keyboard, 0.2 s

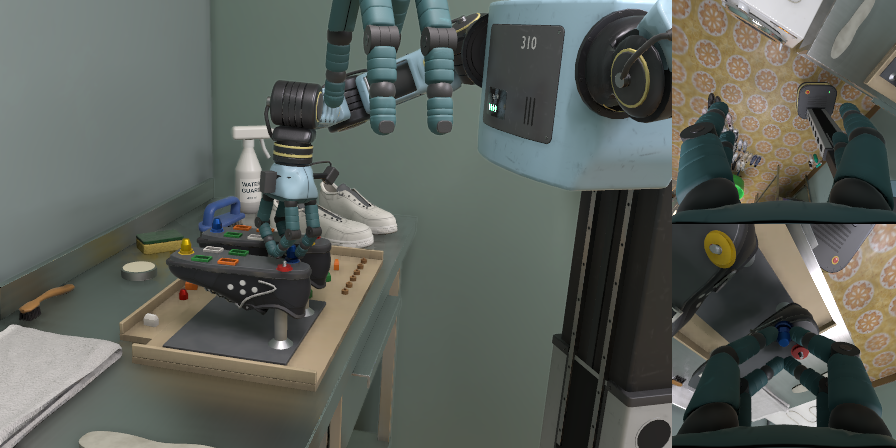R -67 337 996, -6 100 -6, 67 0 -74, 10, tips 19 -13 130, 19 13 130, -19 5 128, -19 -6 128. L 33 52 485, 0 100 0, -23 0 97, 112, tips 19 66 131, 19 -66 131, -19 -66 131, -19 66 131. Base. Camera 1413, 1 28 96, 100 -3 0

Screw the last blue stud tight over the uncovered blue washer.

R> a2 w3 e15 x10 thumb 0 -3 2 index 0 4 3 middle 0 5 3 ring 0 -5 3
